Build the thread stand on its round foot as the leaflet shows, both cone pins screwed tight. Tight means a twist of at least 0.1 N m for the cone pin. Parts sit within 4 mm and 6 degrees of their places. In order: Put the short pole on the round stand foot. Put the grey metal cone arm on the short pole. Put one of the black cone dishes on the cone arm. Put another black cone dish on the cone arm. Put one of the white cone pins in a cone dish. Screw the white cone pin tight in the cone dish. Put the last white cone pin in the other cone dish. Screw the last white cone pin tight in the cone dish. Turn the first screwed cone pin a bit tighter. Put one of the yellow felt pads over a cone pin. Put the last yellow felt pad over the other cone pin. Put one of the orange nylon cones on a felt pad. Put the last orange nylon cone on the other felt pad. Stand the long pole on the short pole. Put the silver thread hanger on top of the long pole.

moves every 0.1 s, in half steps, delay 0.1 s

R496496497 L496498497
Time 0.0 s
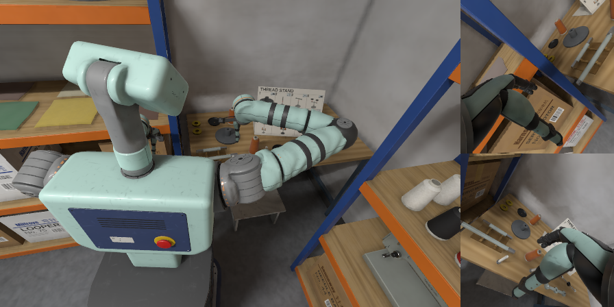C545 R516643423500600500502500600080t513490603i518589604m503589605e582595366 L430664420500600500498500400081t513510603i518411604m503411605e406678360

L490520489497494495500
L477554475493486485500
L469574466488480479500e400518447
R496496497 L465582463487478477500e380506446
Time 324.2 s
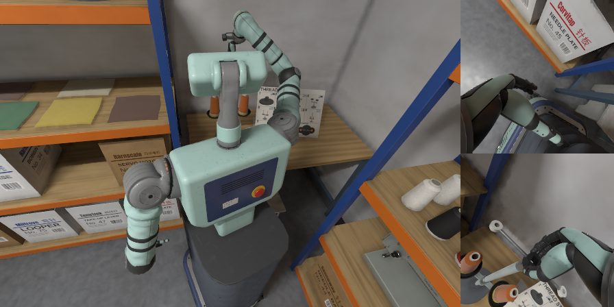C545 R508604514500600500477500597022t514521604i518556605m504556605e570603469 L428790369577543547556419482081t513510603i518411604m503411605e438692314

R500510500503500501500
R502510499
R502506499
R501504497
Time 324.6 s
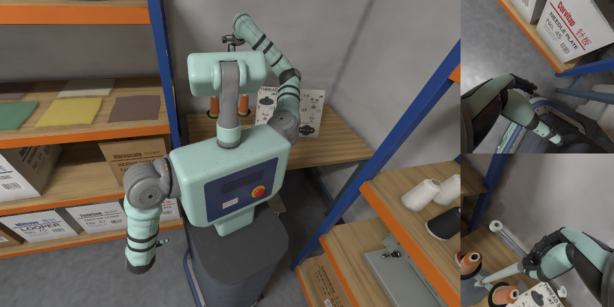C545 R508606514500600501477499597022t514521604i518556605m504556605e571604469 L428790369577543547556419482081t513510603i518411604m503411605e438692314

R500506496
R501512497
R501520497
R501522497500502500500
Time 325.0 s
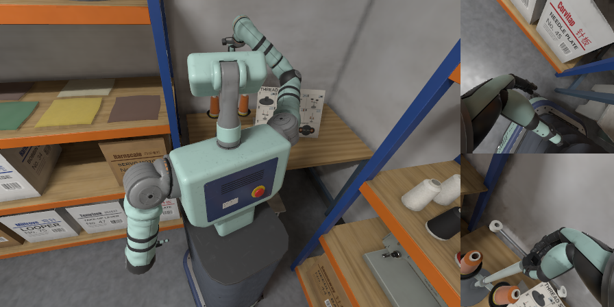C545 R508608514500600501477499597022t514521604i518556605m504556605e572606469 L428790369577543547556419482081t513510603i518411604m503411605e438692314

R501520497e499518503
R501510497
hold
hold
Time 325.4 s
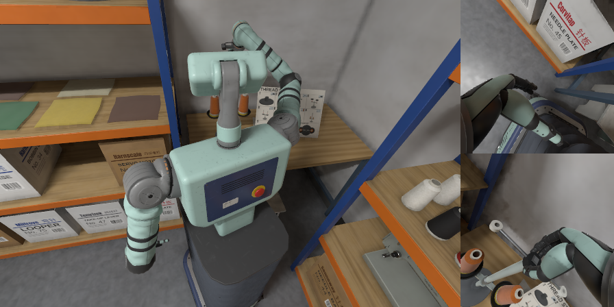C545 R508613514500600501478499598022t514521604i518556605m504556605e572609469 L428790369577543547556419482081t513510603i518411604m503411605e438692314

R502500499
Rt500511498i499493498m500496499
Rt500504500i500498500m500499500
R500498500t500499500i500501500m500501500
Rt500499500
R501496497t500498500i500502500m500502500
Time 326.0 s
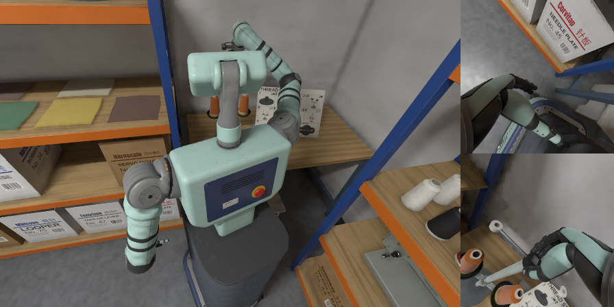C545 R508613514500600501478499598024t513519605i518557606m503557605e572609469 L428790369577543547556419482081t513510603i518411604m503411605e438692314

Rt500498500i500503500m500503500
R503490496t500495500i500507500m500506500
R503468496t500491500i500510500m500510500
R508448498t500493500
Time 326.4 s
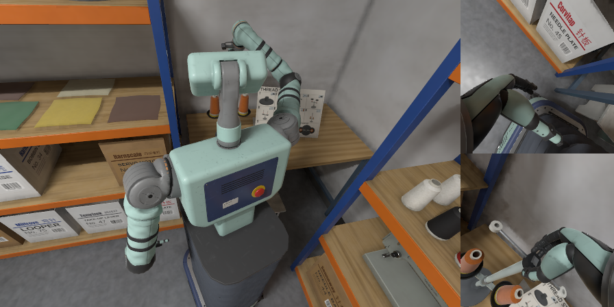C545 R508612514500600501478499598031t513517605i518560606m503561605e572608469 L428790369577543547556419482081t513510603i518411604m503411605e438692314

R538448502i499505500
R572458504
R597474504
R606488506e566510476
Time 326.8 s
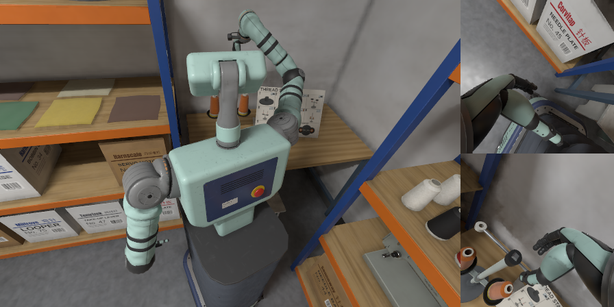C545 R516602515500600501478499598046t513510605i518568606m503569605e576603467 L428790369577543547556419482081t513510603i518411604m503411605e438692314

R607492508
R604492509
R603490507
R605490507
